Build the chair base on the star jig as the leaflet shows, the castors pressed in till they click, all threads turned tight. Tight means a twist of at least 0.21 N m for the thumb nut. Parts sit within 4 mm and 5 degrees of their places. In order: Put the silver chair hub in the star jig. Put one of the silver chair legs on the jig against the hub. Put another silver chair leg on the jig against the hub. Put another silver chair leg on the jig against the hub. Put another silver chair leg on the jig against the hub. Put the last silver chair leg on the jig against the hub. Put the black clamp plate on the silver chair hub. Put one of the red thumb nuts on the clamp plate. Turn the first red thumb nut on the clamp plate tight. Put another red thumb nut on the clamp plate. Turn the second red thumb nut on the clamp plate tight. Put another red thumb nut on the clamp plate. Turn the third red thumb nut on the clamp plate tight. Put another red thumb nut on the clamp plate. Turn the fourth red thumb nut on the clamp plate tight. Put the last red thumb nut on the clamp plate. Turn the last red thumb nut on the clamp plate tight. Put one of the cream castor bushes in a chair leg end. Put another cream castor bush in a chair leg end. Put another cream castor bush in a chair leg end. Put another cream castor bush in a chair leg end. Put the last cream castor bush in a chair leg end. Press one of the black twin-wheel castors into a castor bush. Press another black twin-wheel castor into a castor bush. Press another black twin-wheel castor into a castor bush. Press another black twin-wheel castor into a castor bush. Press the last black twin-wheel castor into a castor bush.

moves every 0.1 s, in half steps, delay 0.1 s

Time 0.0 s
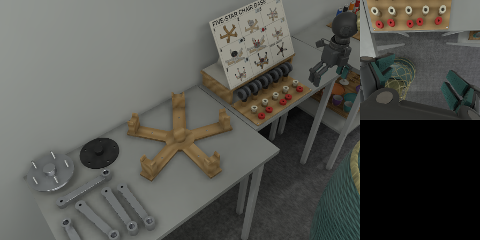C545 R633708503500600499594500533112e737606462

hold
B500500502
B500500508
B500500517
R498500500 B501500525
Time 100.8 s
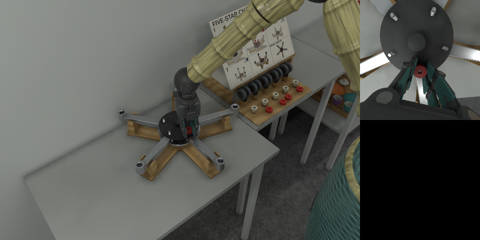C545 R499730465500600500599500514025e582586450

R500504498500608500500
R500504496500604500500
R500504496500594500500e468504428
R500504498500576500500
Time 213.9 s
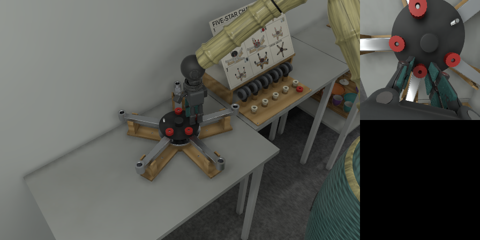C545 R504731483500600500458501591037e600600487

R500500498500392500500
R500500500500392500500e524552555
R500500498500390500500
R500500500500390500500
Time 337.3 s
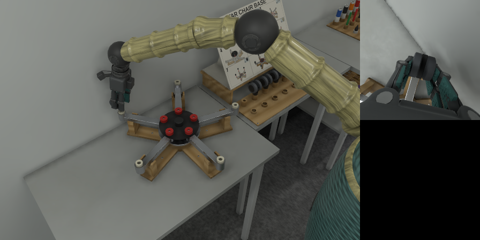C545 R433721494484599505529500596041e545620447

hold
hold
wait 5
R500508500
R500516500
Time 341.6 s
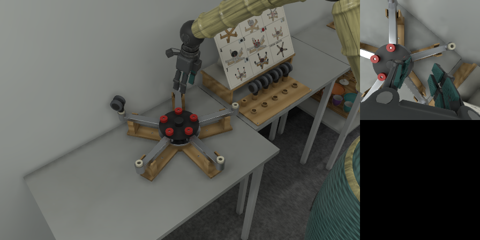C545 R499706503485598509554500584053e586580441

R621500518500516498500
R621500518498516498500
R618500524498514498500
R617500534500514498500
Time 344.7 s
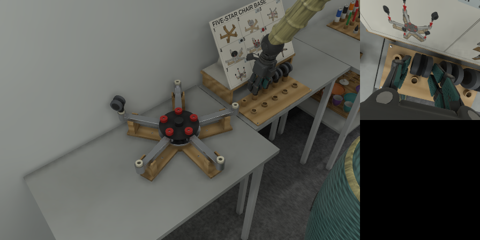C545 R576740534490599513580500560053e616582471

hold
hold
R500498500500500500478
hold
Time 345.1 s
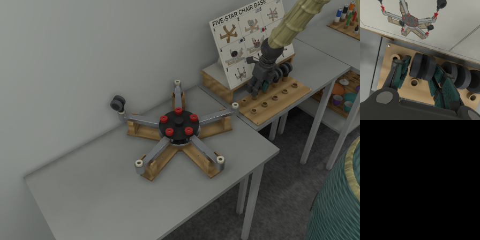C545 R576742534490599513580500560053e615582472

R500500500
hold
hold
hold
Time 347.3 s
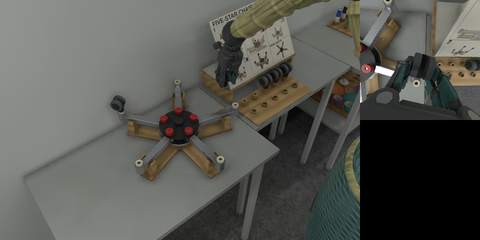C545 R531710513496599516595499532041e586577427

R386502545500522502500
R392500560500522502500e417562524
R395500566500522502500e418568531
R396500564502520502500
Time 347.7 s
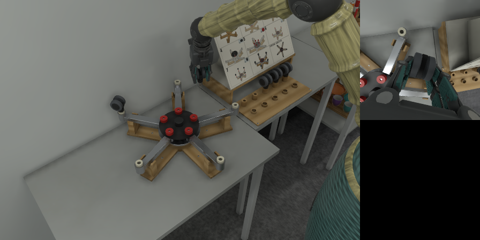C545 R507710524498599516599499515041e567590431

R404500559502518502500
R419502551502516502500
R447514536502512502500
R474522519
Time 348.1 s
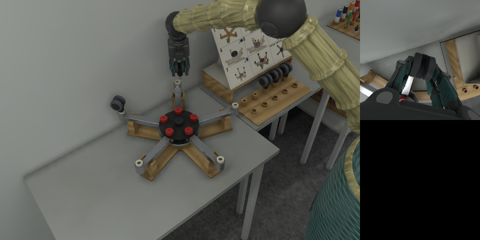C545 R490711534500599516600499504041e557601437

R491516509502502500500
hold
hold
hold
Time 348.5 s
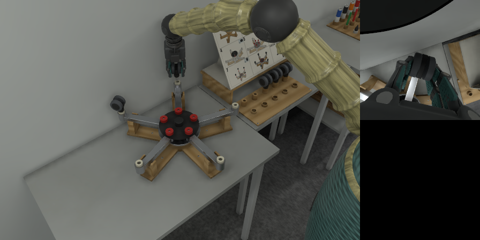C545 R488714536500599517600499502041e554605439

hold
hold
R502498500
hold
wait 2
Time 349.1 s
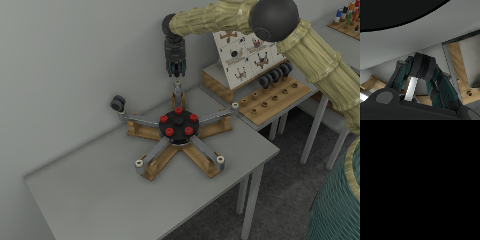C545 R488714536500599517600499502041e554605439

R502502502
R502504504
R500508504
R500512502
R500518500
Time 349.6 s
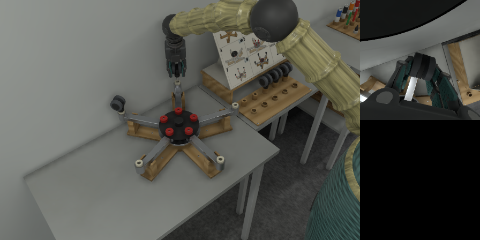C545 R488715537500599517600499502041e554606440

R500522498
R500522498
R500520500
R500512500
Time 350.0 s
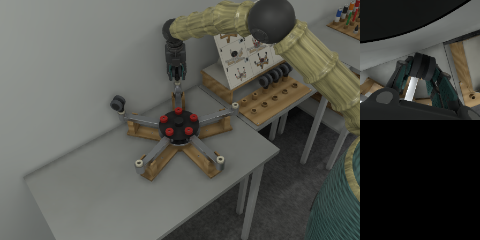C545 R488720537500599517600499502041e553607441

hold
hold
hold
R500508500
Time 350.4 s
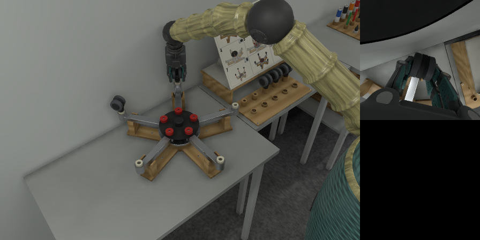C545 R488721537500599517600499502041e552608442

R500518500
R502524498
R502532500
R500534500
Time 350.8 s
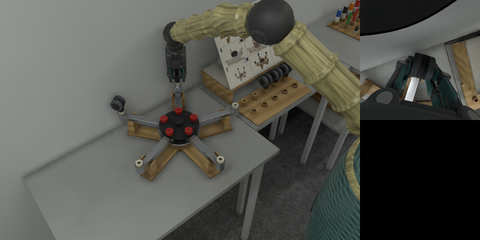C545 R488722537499598518600500502041e552608441

hold
hold
R502514500
R502498500
R502494500
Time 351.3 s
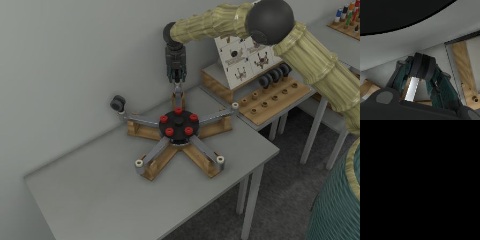C545 R488722537500598518600500502041e552608441

hold
hold
R502494500498500500510
R502494500498500500509
hold
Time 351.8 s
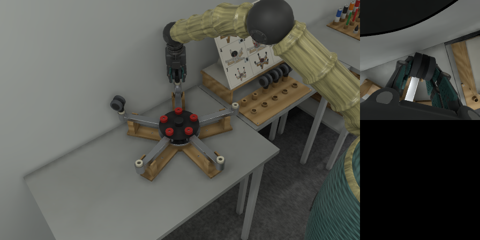C545 R488722537500598518600500502041e552608441

hold
hold
hold
hold
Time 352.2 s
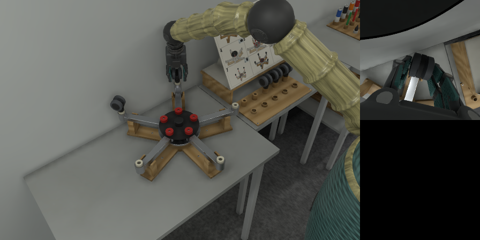C545 R488721537500599517600500502050e552608442

hold
hold
R498500498
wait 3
R500478500
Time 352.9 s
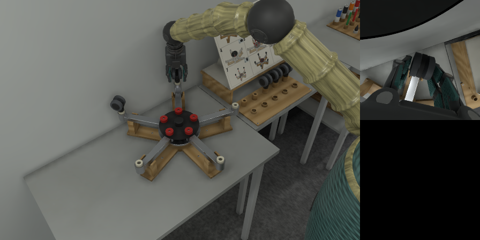C545 R488721537500599517600500502050e552608441

R500454500
R500436498
R507436495500500500503
R535452478500494500500
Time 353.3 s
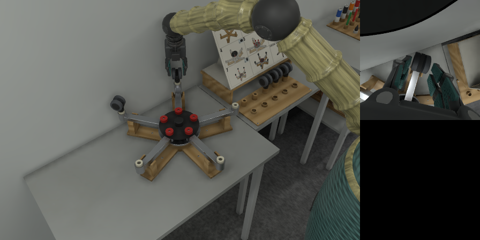C545 R488711536500599517600500502050e555605440

R567470458500488500500
R591484442500484500500
R598494437500482500500e562434453
R598500437498482498500
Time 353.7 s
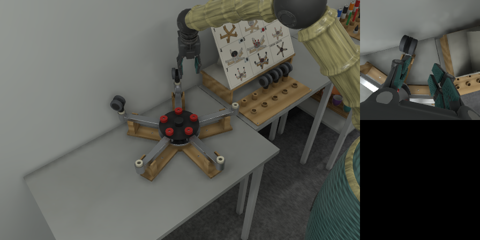C545 R504706527497598517599501512053e565592432

R598500439498482498500
R603500444500482498500
R606500452500482500500
R609500479498482500500
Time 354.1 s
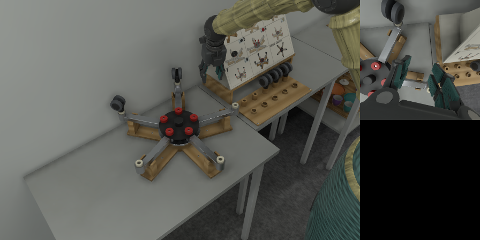C545 R526706514495598517597500526053e580579424

R611500511498482498500
R608500541498480498500
R602500556498482498500
R602500560500482498500
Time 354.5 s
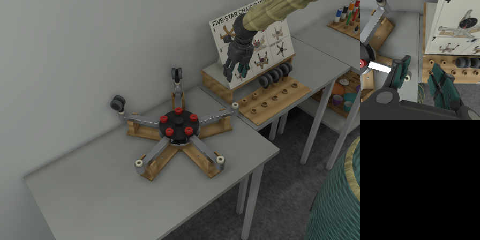C545 R549706518493598516592501539053e600571429

R599500562500482498500
R599498562500484500500
R599502562500484498500
R594512557500484498500
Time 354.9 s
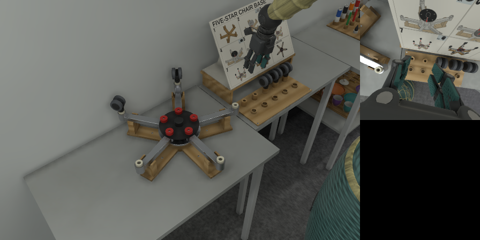C545 R571706531490599514586501551053e619568443

R582524552500486498500
R564544542502490498500
R545560529502492498500
R524568515
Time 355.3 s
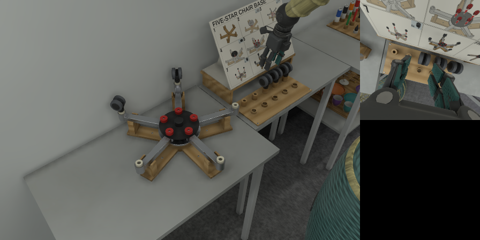C545 R588713541490599513580500560053e633571456

R509566505
R504554500502500500500
R500538500
R500518500500500500500
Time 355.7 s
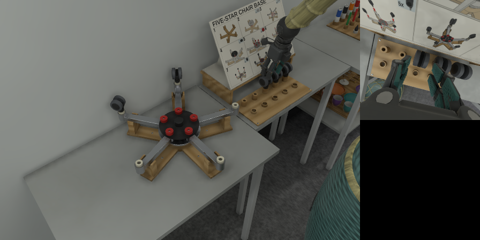C545 R590726543490599514579500561053e632576466

R500506498
hold
hold
R495516505
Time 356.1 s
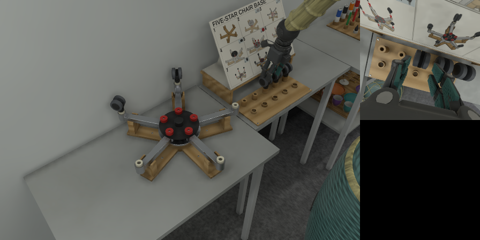C545 R591728543490599513579500561053e631577468

R491536511
R491546509500502500500
R496544504
R500538498
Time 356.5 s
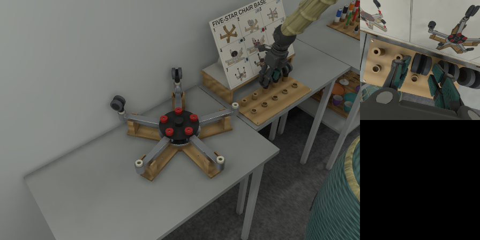C545 R589736545490599513580500560053e628580473

R500534498
R500522498
hold
hold
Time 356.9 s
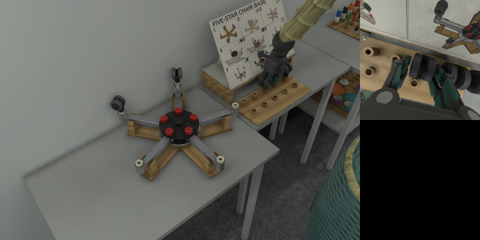C545 R589742544490599513580500560053e626584478

R500496498500500500478
hold
hold
hold
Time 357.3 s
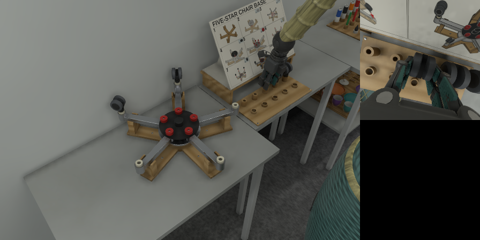C545 R589742544490599513580500560041e626584478

hold
hold
R500476500
R500450500
R500426498
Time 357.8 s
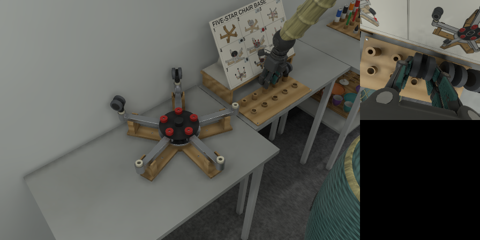C545 R589739545490599513580500560041e627583477

R496412496502498500500
R484402486500494500500
R467402472498486500500
R442424449500476500500
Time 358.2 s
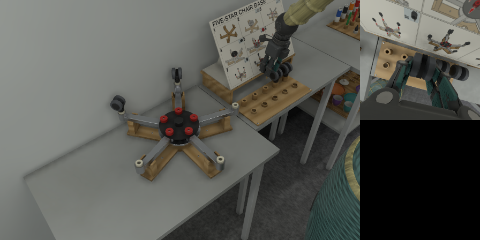C545 R587719543489598513578500563041e632575464

R421454432500468500500
R410482423500464500500
R407496420498462500500
R407500420498462500500
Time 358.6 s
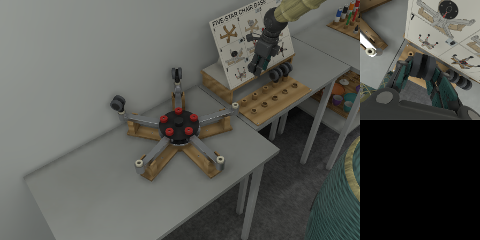C545 R570710528487599511561499580041e632570454

R407500420500462502500
R407500418500462502500
R407500418498462502500
R407500418498462502500
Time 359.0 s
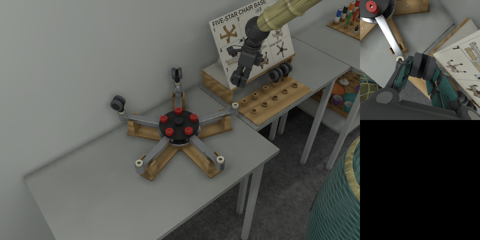C545 R550710511485599507536499593041e627570452

R405502418498462502500
R407500420500462502500
R407500420500462502500
R407500418498462502500
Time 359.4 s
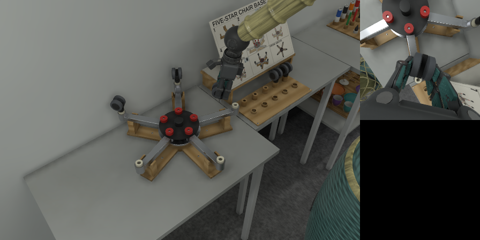C545 R530710493484599502508499600041e619571452

R405500418498462502500
R407502418498462502500
R407502418498462502500
R407500420498462502500
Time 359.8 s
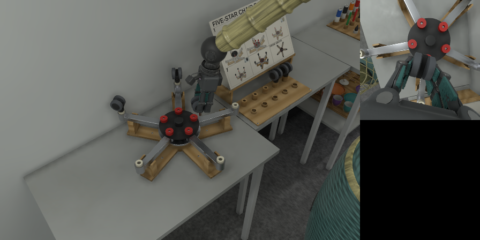C545 R509710476484599497479500598041e609575453

R407500420500464502500
R407502418500462502500
R407502418498462502500
R407500420498462502500
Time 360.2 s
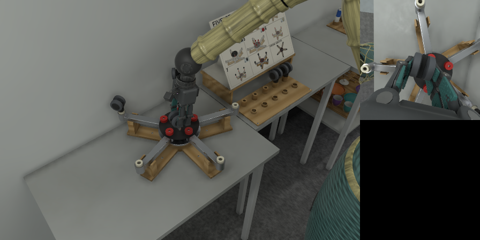C545 R487710456486599491450500586041e592582453

R407500420498462502500
R407500418498462502500
R411502421500464502500
R418502430500468502500
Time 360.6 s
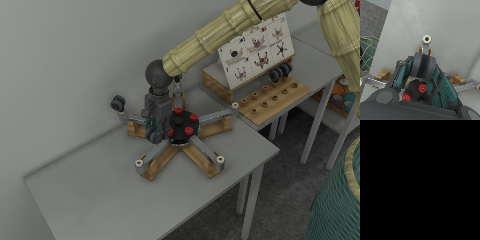C545 R469710441489599488430501571041e580589453

R431502439500472502500
R456512461498482502500
R478522479498492502500
R491516495
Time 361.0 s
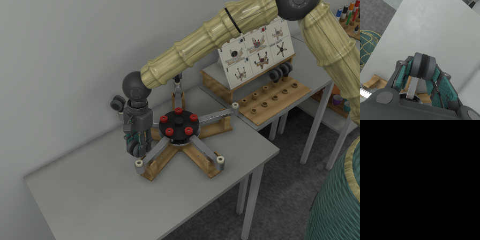C545 R457713430491599486418501558041e568597450

R498506500500498502500
hold
hold
hold
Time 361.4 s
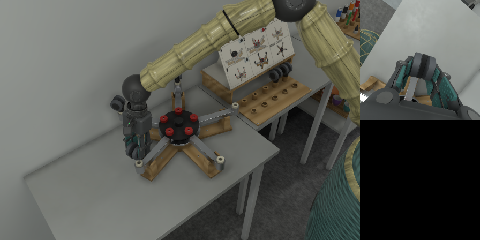C545 R456714430490598485418500557041e566598451

hold
R498500500
R498502500500502500500
R500508498
R500512498
R500518500
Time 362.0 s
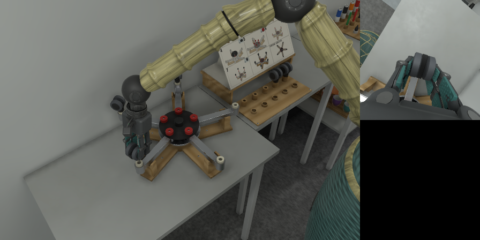C545 R456715430490598485418500558041e566599451

R500522500
R500524500
R500522500
hold
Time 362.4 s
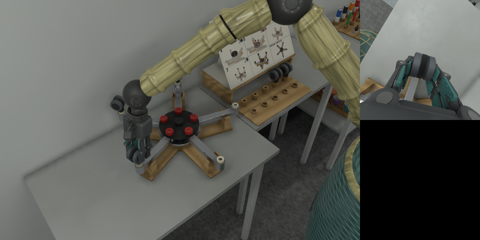C545 R456720430490598485418500558041e564600451

R502504500
hold
R500498500
R500500500
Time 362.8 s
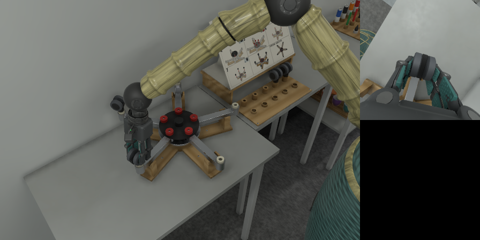C545 R456722430490598485418500558041e563601451

R500508500
R500516500
R500522500
R500530500
